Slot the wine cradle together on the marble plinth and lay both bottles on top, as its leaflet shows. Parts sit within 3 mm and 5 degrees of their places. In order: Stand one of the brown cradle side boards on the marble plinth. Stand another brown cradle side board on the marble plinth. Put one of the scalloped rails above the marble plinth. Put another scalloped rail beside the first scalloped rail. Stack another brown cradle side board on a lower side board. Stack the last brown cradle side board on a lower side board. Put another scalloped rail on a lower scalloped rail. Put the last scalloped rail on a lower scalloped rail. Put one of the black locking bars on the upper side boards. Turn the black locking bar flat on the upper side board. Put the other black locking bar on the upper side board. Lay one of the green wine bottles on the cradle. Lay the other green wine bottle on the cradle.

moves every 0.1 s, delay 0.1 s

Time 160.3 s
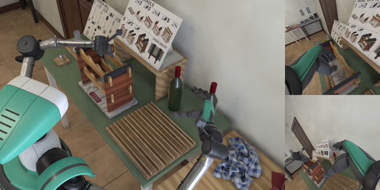C545 R534681426437530572565469570096t515488623i521606624m504606625r487607622l472604602e502738342 L456722546530592527549509413020t515471624i521435626m504436625r487435622l473433610e370692518

R492475508508498526500e499501499
R493474508509497528500e500501500
R494472507509496531500e500501500
R494472506509494534500e500501500
R496472505509493536500e500501500
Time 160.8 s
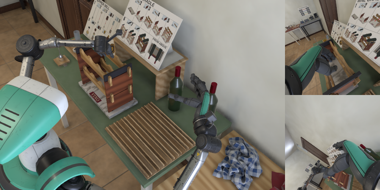C545 R530667431430487570571493570096t515488623i521606624m504606625r487607622l472604602e502738342 L456722546530592527549509413020t515471624i521435626m504436625r487435622l473433610e370691518

R498473505509491538500e500501500
R500473503510489541500e500501500
R502476502510486543500e500501501
R504480502509484544500
R507483502510482546500
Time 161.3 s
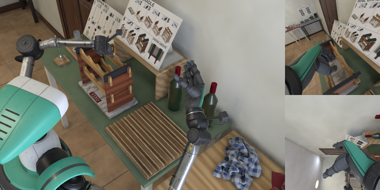C545 R530650432449431551550525583096t515488623i521606624m504606625r487607622l472604602e502739342 L456722546530592527549509413020t515471624i521435626m504436625r487435622l473433610e370691518

R509487503510480547500
R511492504510478548500
R512496505510477549500
R513501506511476549500e500502501
R513507507512475549500e500503502
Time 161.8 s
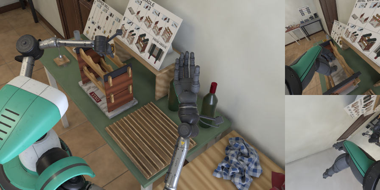C545 R537643433510404528489526596096t515488623i521606624m504606625r487607622l472604602e502738341 L456722546530592527549509413020t515471624i521435626m504436625r487435622l473433610e370691518

R513512509513474550500e500502501
R513516509514475551500
R512519509516475551500e500501500
R511523509517476551500e500499499
R509524508518478550500e500499499
